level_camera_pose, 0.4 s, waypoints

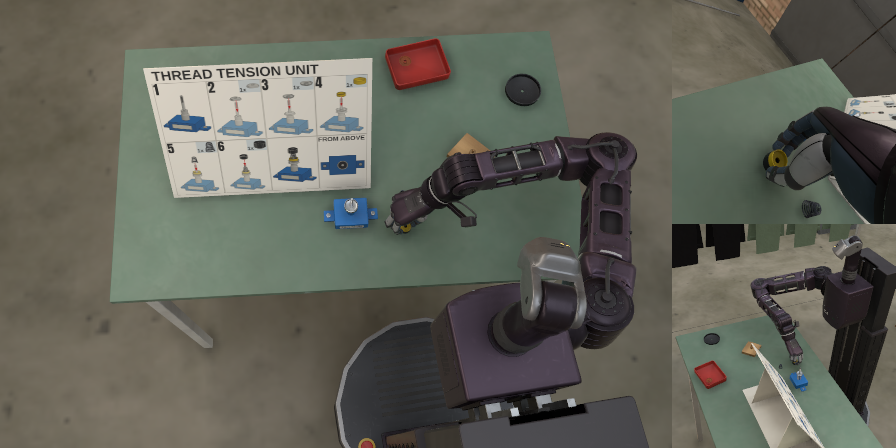R 150 1255 436, 0 100 1, -96 1 -28, 19, tips 12 22 105, 20 53 106, 5 53 105, -8 34 55, -18 33 50. Base. Camera 1278, 0 94 33, 100 0 0
R538814359500600501404501472019t500500500i500500500m500500500r500500500l500500500 B500500500

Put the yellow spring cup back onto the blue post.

R538810359501600501404501472002t501508498i499496499m500498499r500500497l500501497
